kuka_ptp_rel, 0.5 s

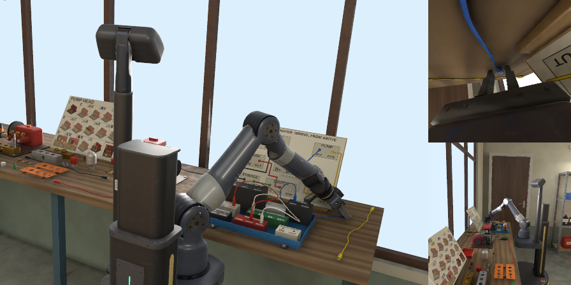R joints 32 50 73 -47 20 -120, 606 -402 16, 44 -56 -70, 79 61 0, 25. Torso joints 364. Base. Camera -979 -548 674, 88 40 -26, 43 -90 7

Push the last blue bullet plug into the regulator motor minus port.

PTP_REL {A1 0.03, A2 0.11, A3 -0.27, A4 0.59, A5 0.21, A6 -0.67}
GRIP(0.0)
